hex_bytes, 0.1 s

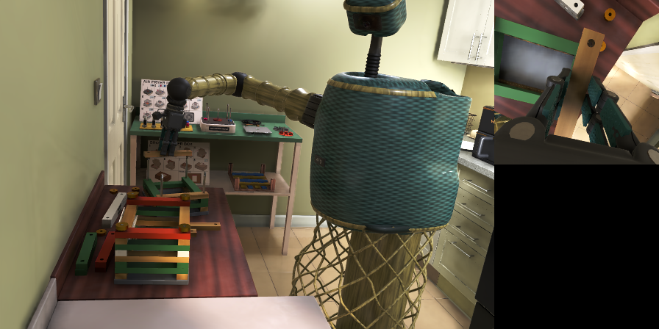R -267 444 1594, -16 99 -7, -41 0 91, 27. Base. Camera 626, 2 29 96, 100 -9 0

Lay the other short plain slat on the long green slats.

7F67FF81A800800800FFF800800800
